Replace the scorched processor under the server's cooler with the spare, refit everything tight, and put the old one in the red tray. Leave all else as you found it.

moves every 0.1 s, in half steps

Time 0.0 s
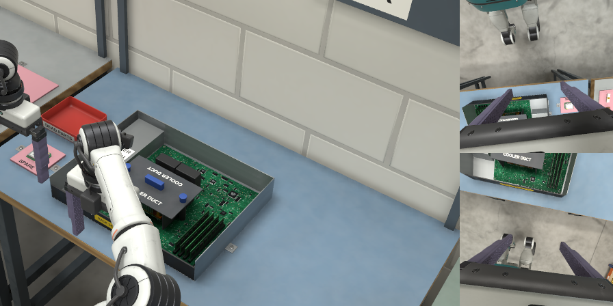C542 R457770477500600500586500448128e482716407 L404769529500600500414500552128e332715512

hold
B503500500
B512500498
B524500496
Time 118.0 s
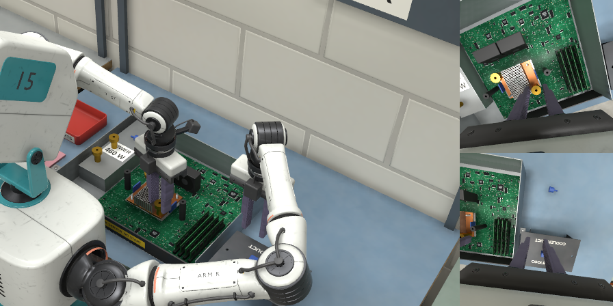C542 R532797518500600500583501445034e538744444 L478809543500600500561500420035e409726570

L500502500500604500500
L500500500500604500500
L500500502500604500500
L500500500500604500500
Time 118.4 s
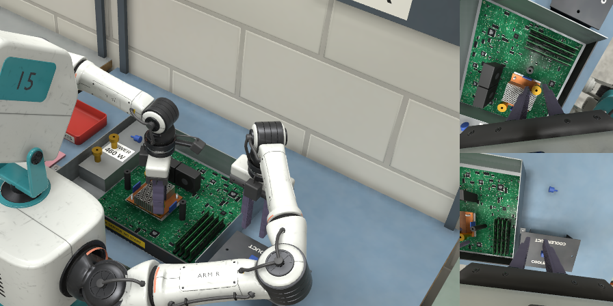C542 R532797518500600500583501445034e538744444 L478809544500600500485500401035e409733574

L500500500500604500500e502518509
L500500500500606500500
L500500500500606500500
L500500500500604500500
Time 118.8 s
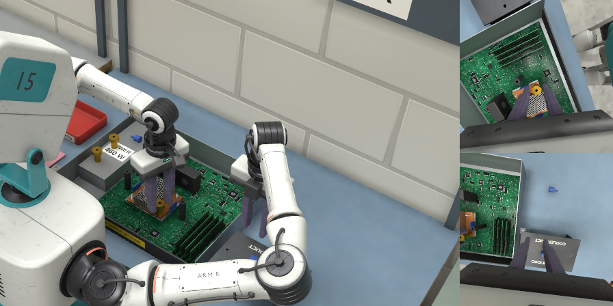C542 R532797518500600500583501445034e538744444 L478809544500600500418500443035e410738576

L500500500500604500500
L500500500500604500500
L500500500500604500500e503512503
L500500500500604500500
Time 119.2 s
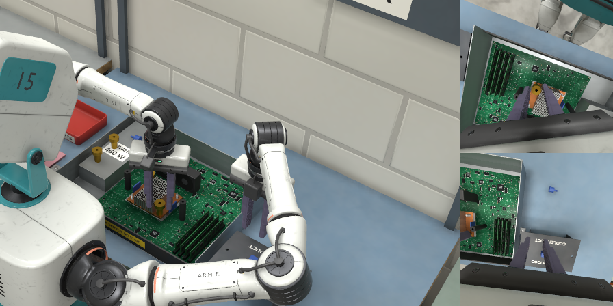C542 R532797518500600500583501445034e538744444 L478809544500600500402500520035e410742578

L500500500502604500500
L500500500502604500500
L500500498500604500500
L498500500500604502500
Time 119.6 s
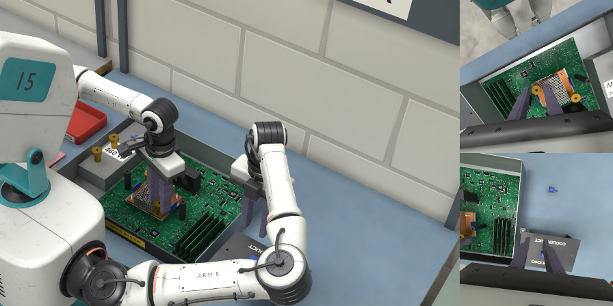C542 R532797518500600500583501445034e538744444 L478809543500600500446500584035e411746579

L500500502500598500500
L500500500500560500500
L500500500502520500500
hold
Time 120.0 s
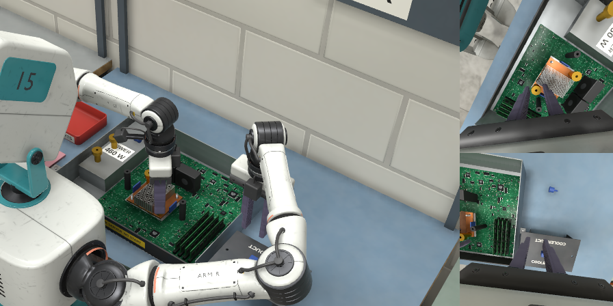C542 R532797518500600500583501445034e538744444 L477809544500600500490500600035e412748579

L500500500500500500500
hold
L500500500500500500465
hold
hold
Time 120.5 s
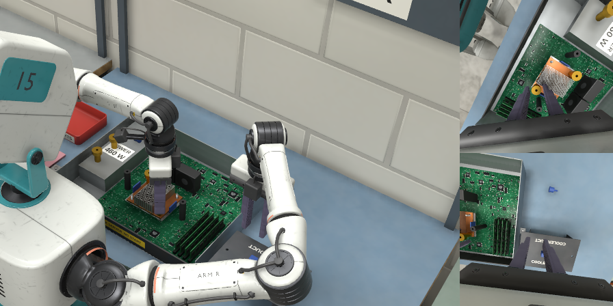C542 R532797518500600500583501445034e538744444 L478809543500600500491500600035e412748579

hold
hold
hold
L500500500500492500500
